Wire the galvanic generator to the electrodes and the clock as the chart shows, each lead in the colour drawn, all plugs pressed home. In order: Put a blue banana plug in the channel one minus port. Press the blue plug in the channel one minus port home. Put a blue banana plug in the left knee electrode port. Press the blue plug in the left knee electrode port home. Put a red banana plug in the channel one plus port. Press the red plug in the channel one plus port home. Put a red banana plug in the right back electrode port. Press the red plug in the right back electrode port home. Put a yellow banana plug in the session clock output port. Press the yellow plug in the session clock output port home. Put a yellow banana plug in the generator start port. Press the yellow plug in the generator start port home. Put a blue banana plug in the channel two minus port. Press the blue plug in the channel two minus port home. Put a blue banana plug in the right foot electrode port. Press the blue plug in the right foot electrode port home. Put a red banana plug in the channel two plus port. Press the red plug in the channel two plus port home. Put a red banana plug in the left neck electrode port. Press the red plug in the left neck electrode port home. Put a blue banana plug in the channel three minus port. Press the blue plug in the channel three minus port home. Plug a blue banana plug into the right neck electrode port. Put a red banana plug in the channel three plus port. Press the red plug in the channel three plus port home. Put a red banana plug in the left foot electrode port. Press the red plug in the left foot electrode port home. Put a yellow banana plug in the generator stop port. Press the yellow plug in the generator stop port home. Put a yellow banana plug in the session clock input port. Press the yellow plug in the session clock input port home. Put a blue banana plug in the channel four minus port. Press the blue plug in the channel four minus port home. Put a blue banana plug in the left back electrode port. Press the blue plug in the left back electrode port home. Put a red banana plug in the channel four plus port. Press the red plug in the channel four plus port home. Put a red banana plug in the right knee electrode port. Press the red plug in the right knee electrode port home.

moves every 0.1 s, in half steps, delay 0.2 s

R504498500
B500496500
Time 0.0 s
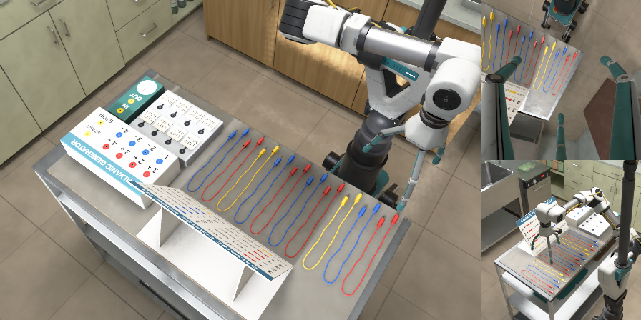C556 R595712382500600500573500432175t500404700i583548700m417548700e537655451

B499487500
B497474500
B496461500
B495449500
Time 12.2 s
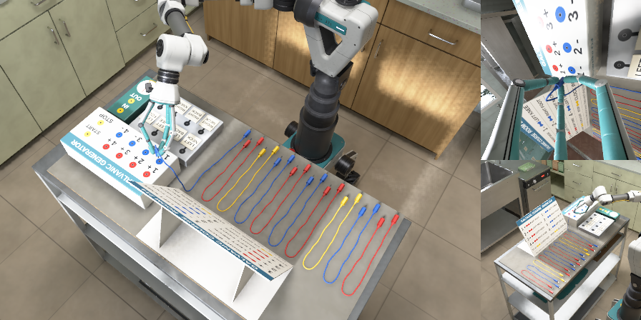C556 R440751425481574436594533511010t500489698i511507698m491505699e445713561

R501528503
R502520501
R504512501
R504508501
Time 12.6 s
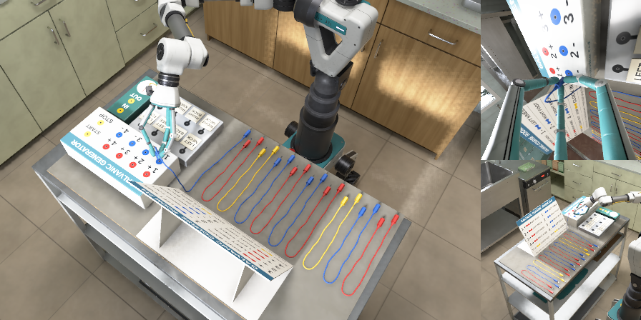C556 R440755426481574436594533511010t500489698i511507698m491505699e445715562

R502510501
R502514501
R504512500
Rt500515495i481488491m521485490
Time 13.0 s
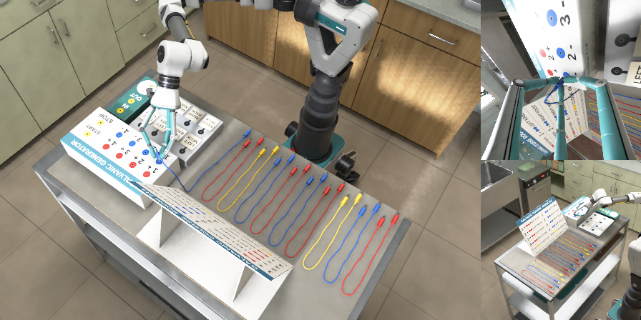C556 R440757426481574436594533511010t500489698i511507698m491505699e445716562

Rt500518493i478487489m524484488
R503504499t500520492i476486488m527483486
Rt500521491i474485487m528483485
R503504499
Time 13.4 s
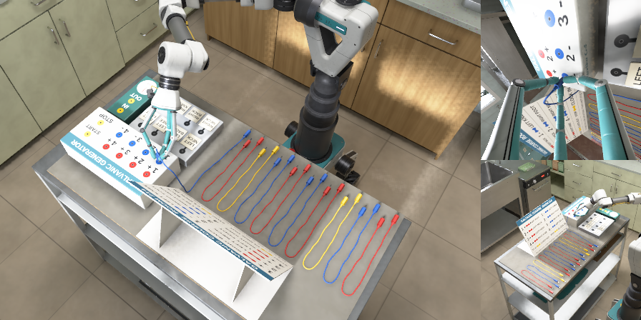C556 R440758426481574436594534511009t500489698i510506698m491504698e445717563

R503510499e499498502
R503516499
R503520499
Rt500517494i480488490m523486489
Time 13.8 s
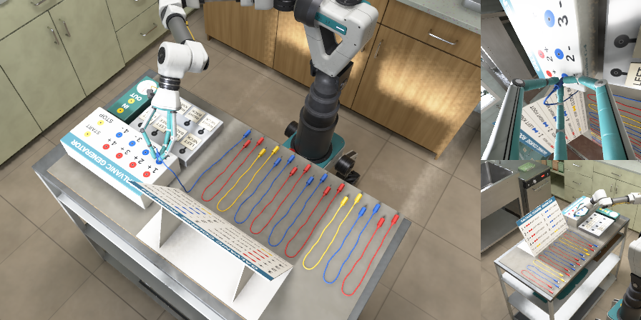C556 R440759426481574436594534511009t500489698i510506698m491504698e445717563

R503506499t500507498i493495497m509495497
R503496499t500501500i501501501m500501500
R503492499t500499500i502501501m500502500
R503490499503500499500t500499500i503502501m500502500
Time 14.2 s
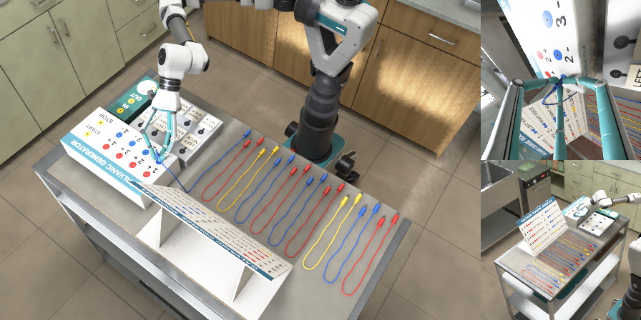C556 R440759426481574436594533511010t500488698i509506697m489503699e445717563

R503490497512500496500t500499499
R502486494524500494500
R501480492533500492500i501500500m500499499
R502478490539500490500m500499499
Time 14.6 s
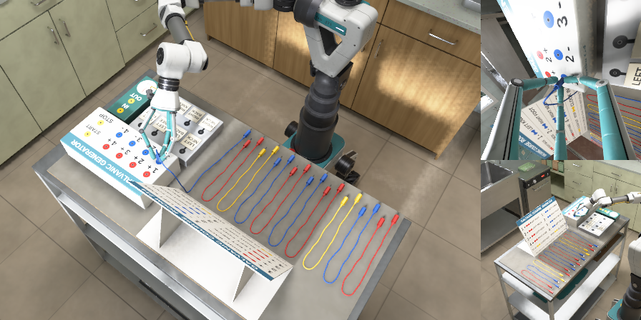C556 R440759426482577439594532512014t500487698i512508698m488506699e445716562

R502476490539500490500t500501500
R502474490539500490500i499499500
R502474490539500490500t500499501i500500501m497502501
R502472490539500490500t500497501i501500501m497503501
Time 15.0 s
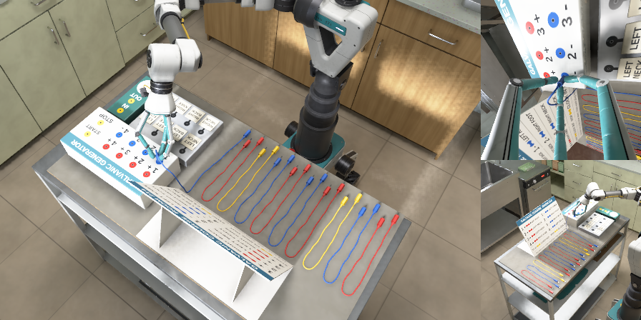C556 R439756425488591460596521519014t500487697i512507698m489505698e446706545

R502480490539500490500t500497501i502501501
R501488492537500489500t500498501
R502494494526500493500t500498501m499501500
Ri501501501
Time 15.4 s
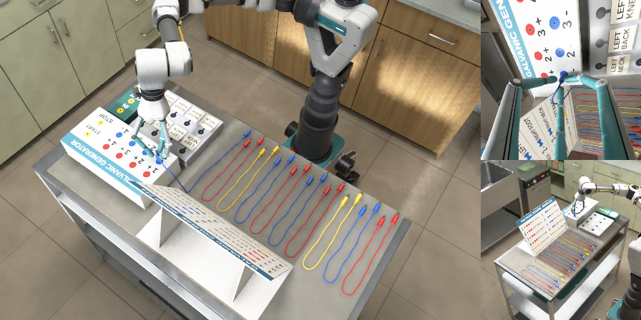C556 R440753425495598481597509522019t500484699i514508699m486508699e451699529

hold
hold
hold
hold
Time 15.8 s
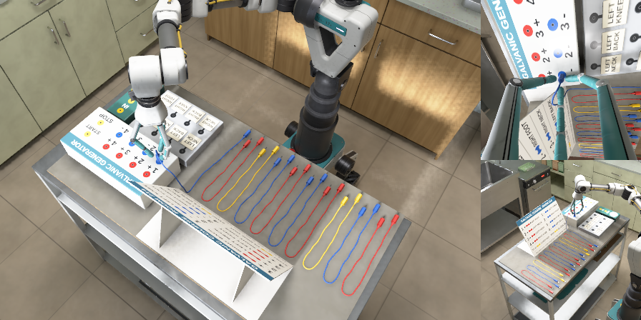C556 R440753425496599487597507523022t500483699i515509700m485508699e453698524

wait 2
R503498499t500504500i496497499m504498500
R501500498i495497499
Rt500505500i495497500
Rt500504500i496498500m504498500
Rt500504500i496498500
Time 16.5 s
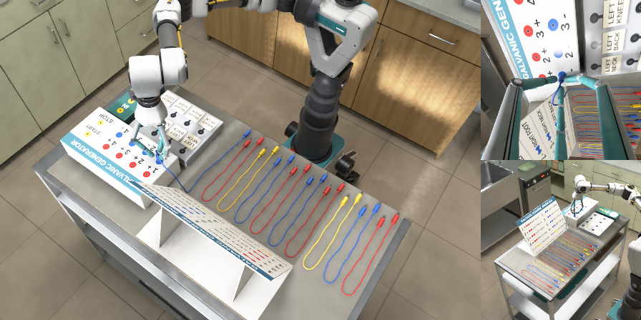C556 R439753425496599487597507523014t500487699i511506699m488506699e453698524

Rt500504500i501500500m504498500
Rt500505500m504498500
Rt500499500
Rt500503498i494497498m504497498
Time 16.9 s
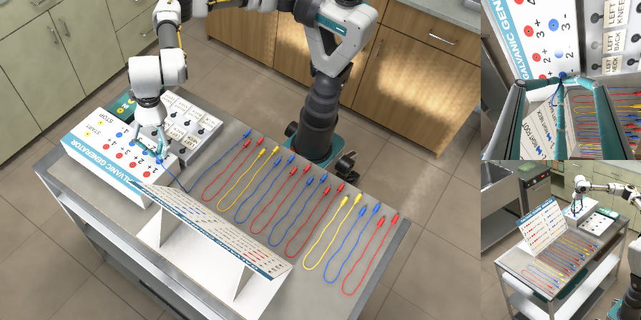C556 R439753425496599487597507523007t500491700i509505699m492505699e453698524

Rt500505498i491495497m506495497
Ri493496498m503497498
Ri496497499m504497498
R503510499i495497499e500500500
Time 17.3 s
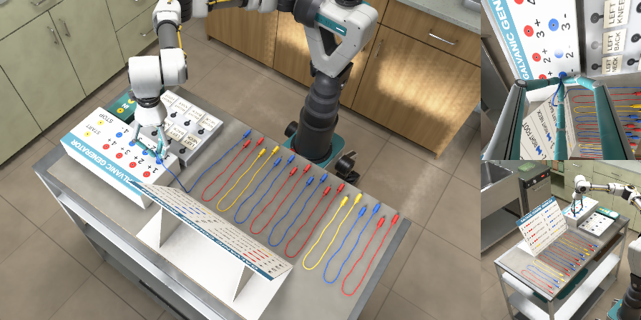C556 R439753425496599487597507523004t500492699i508504699m494504699e453698524

R503522499m505497498
R502532501i494497498
R502540501t500506498i494496498m507496497
R501538498i493496499m508496497
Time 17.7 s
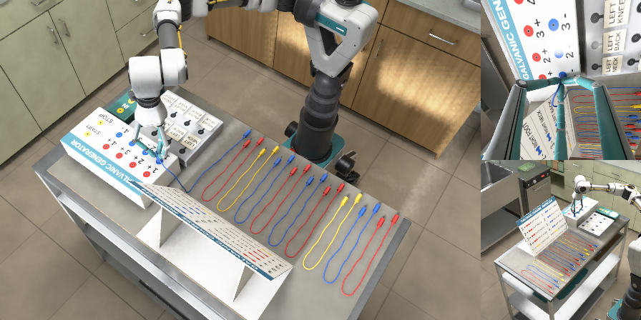C556 R440754425496599487597507523003t500492699i506504698m493504699e453698524

Ri493496499
R501528498503500499500t500507498
hold
hold
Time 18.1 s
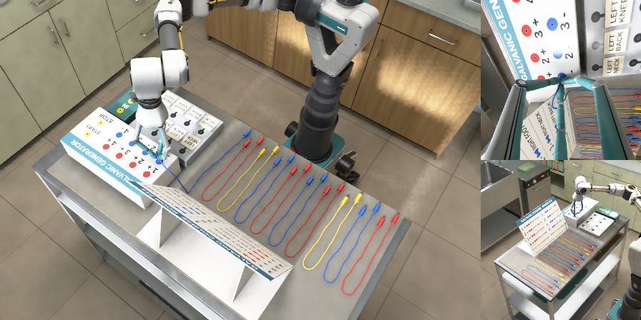C556 R440755425496599486597508523003t500492699i506503697m493504698e453699525

R501518498t500505498i495497499m506497498
R501508498t500502500i498499500m502499500
R503502499t500499500i501500500m499500500
R503498499t500498500i501500500m499500500
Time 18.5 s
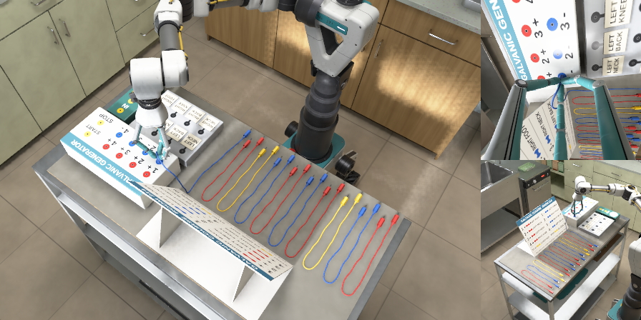C556 R440755425496599487597507523003t500492699i506504697m493504698e453699524

R504496500t500498500i502501500m498501500
R504490501t500497500i503501500m498501500
R504472501t500494500i506503501m495503500
R504448501t500494500i507504502m495503501
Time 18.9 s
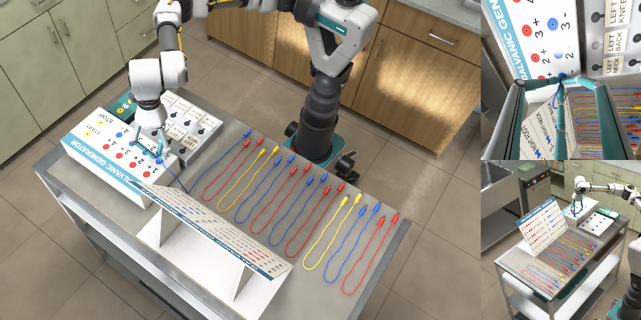C556 R439755425496599488597507523007t500490699i507504697m491505699e453699524

R506420502500502500500i505503502m496503501
R514402503503502499500m497501501e518450481
R531394514506506496500e520444488
R552396525509508495500m499500500
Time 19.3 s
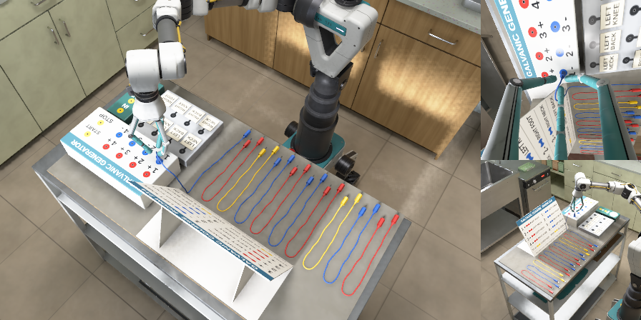C556 R440744425496599488597506522021t500483699i515508699m486508699e455693523

R578420542509512493500
R597450554509512493500e498468527
R607482560511512494500e495466539
R610496563512512492500e496466543
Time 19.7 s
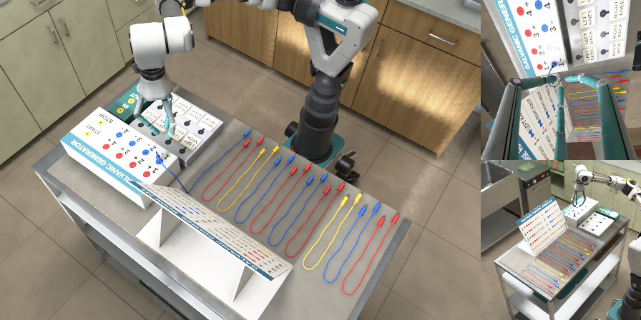C556 R449730430499600492598503517021t500483699i515508699m485508700e457686523

R615504563512512492500e495476539
R615506563512512492500e494488530
R615508563512512492500e497488525
R615506563512512492500
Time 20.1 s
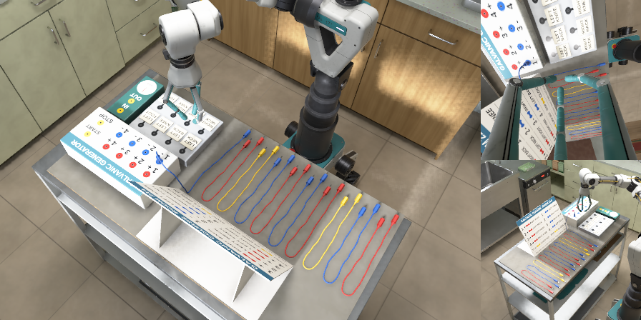C556 R471730443503600499600498509021t500483699i515508699m485508699e456680532

R615508563512512492500
R613512562512512492500
R608530558512512492500e497498512
R598550552514512493500e496506505
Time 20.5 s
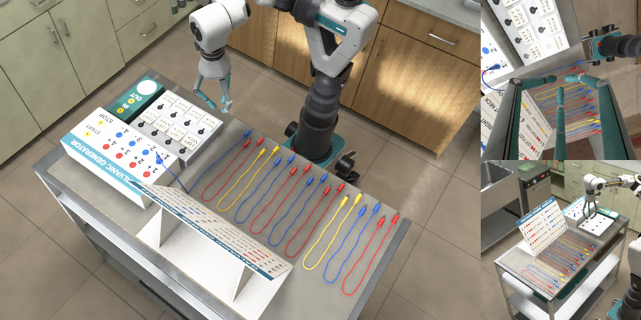C556 R488731453506600504600494502021t500483699i515508699m485508699e456678534

R578578542513512494500e493520497
R555602528513512494500e487540489
R531620514511512494500e484554487
R515626506511512494500e483562484
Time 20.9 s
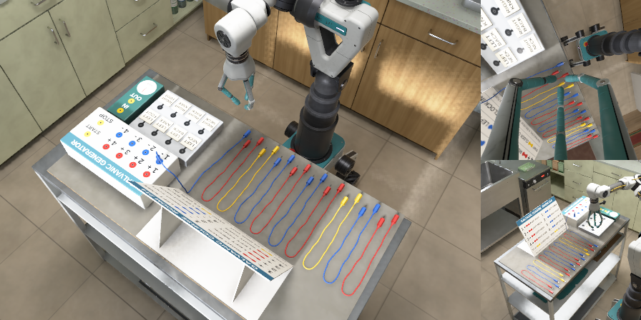C556 R504741462510599511599491494021t500483699i515508699m485508699e455678535

R506626500511512494500e480578486
R503622499510512496500e483582484
R501610498508510497500
R501590498505506498500
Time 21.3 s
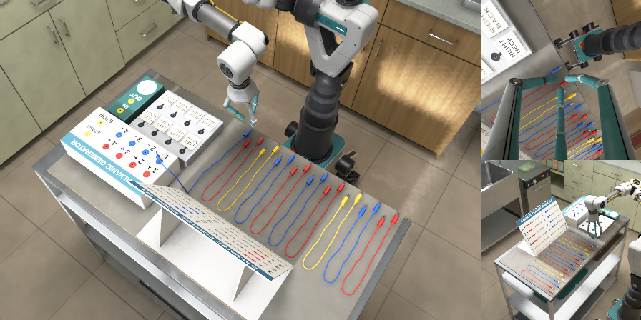C556 R507766463515597518598487485021t500483699i515508699m485508699e452691531

R502556501503504499500
hold
hold
R504498500
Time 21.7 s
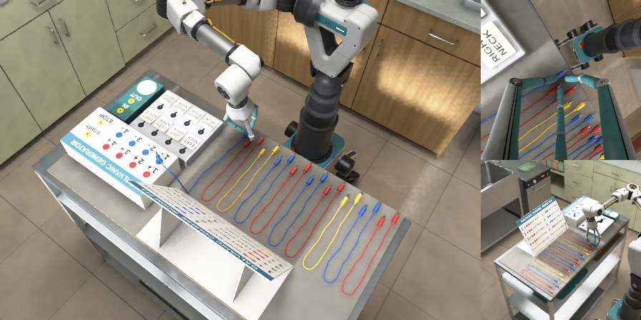C556 R507778463517597520597487482021t500483699i515508699m485508699e451699529

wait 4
R502498501
hold
hold
hold
R497512507500498500500
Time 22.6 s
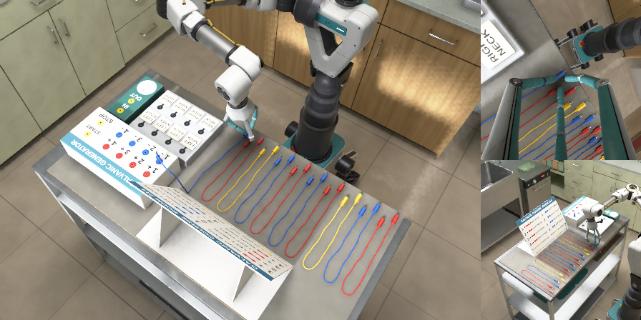C556 R507778463517597520597487482021t500483699i515508699m485508699e451699529

R492522514
R494528515502498501500
R499520508
R507512505
R509506506
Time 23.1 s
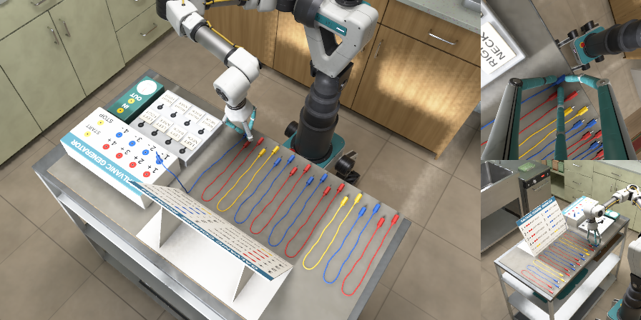C556 R506781465517597520598487483021t500483699i515508699m485508699e450701531

R509504506i500501501
hold
hold
Rt500502500i501501501m503499500
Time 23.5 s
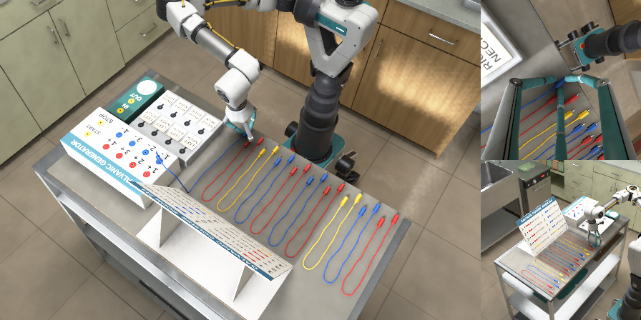C556 R506783466516596521598487483021t500483699i515508699m485508699e450702531

Rt500504500m504498500
Rt500504500m504498500
Rt500504500m504498500
Rt500504501m501500500
Rt500501500i498500500m503498499
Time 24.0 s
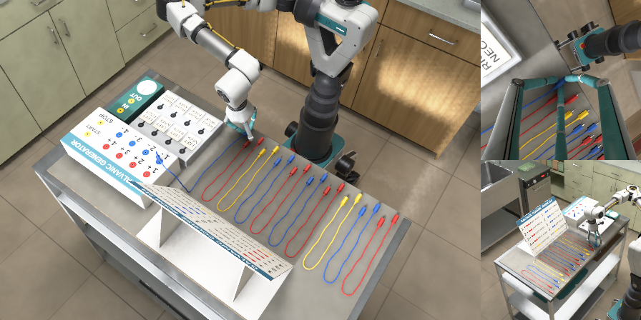C556 R506783466516596521598487483017t500487699i516508699m488507700e450702531

Rt500501499i496499499m504497498
hold
Rt500502499
Rm504499499
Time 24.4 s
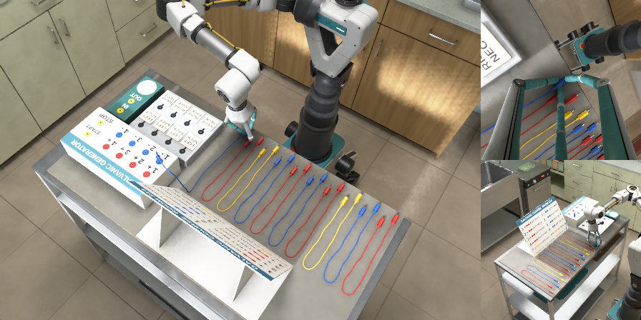C556 R507783466517596521598487483016t500487700i515508699m489506700e450702531

Ri498500500
hold
R504498501t500504498i495498499m506496497
R504482501497498501500t500506498i492496498m509495497
R502464501496496500500t500506498i491496498m509494497e499478513
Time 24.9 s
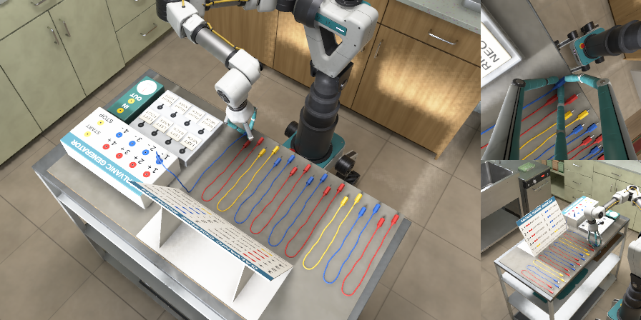C556 R507783466517596521598487483016t500488699i515508698m489507700e450702531

R501440503488490497500t500507497i491496497m510494496
R500422504481482494500t500508498i492496498m510493496
R493410506473474493500t500509497i492495497m512492495
R481406505468472494500t500510497i491494497m513491494
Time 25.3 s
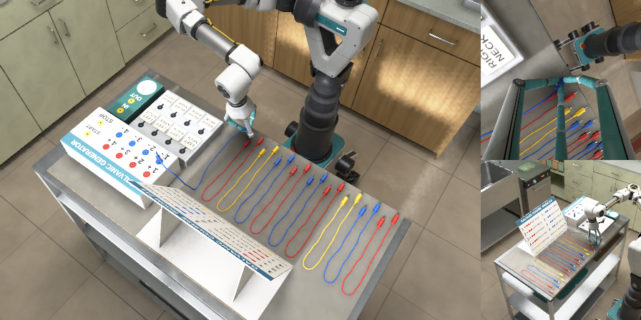C556 R506778466516597518598486485010t500489698i511506698m491506699e450699532

R464410503468470494500t500511496i489494496m514490494
R449420503468470494500t500512496i487493495m515489493e489492588
R431436501469470496500t500513495i486493494m516488492
R418452500468470498500t500514495i485492494m517487492
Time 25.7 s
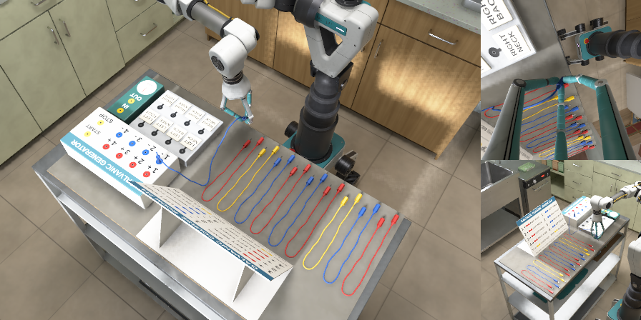C556 R503763466518598503598482504009t500490698i511506698m492506699e448695544

R409470501468470500500t500515494i484491493m519486490
R403482500467470502500
R403490500466470504500
R403492500466472504500
